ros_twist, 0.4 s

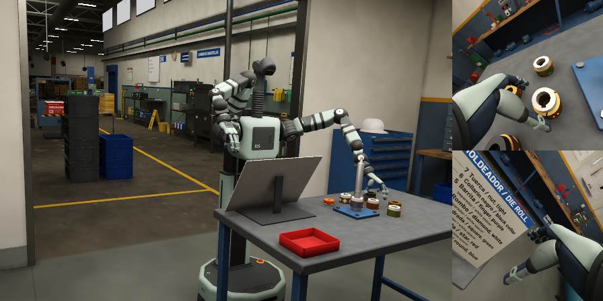R 385 -350 295, 0 0 -100, 100 0 0, 81, tips 13 -10 103, 18 89 104, 3 90 105, -11 90 102. L 563 390 58, 16 -27 -95, -87 -50 0, 81, tips 13 8 104, 20 -86 105, 6 -87 105, -8 -34 55. Base. Camera 1774 -1181 546, -85 50 -16, 49 87 5

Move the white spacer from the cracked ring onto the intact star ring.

right_twist: {linear: {x: 0.000, y: -0.001, z: 0.000}, angular: {x: 0.00, y: 0.00, z: 0.00}}
right_gripper: {position: 0.081}
right_thumb: {thumb_x: 0.000, thumb_y: 0.000, thumb_z: 0.000}
right_index: {index_x: 0.000, index_y: 0.000, index_z: 0.000}
right_middle: {middle_x: 0.000, middle_y: 0.000, middle_z: 0.000}
right_ring: {ring_x: 0.000, ring_y: 0.000, ring_z: 0.000}
left_twist: {linear: {x: -0.005, y: 0.013, z: 0.010}, angular: {x: 0.47, y: 0.28, z: 0.00}}
left_gripper: {position: 0.081}
left_thumb: {thumb_x: 0.000, thumb_y: 0.000, thumb_z: 0.000}
left_index: {index_x: 0.000, index_y: 0.000, index_z: 0.000}
left_middle: {middle_x: 0.000, middle_y: 0.000, middle_z: 0.000}
left_ring: {ring_x: 0.000, ring_y: 0.000, ring_z: 0.000}
cmd_vel: {linear: {x: 0.000, y: 0.000}, angular: {z: 0.000}}
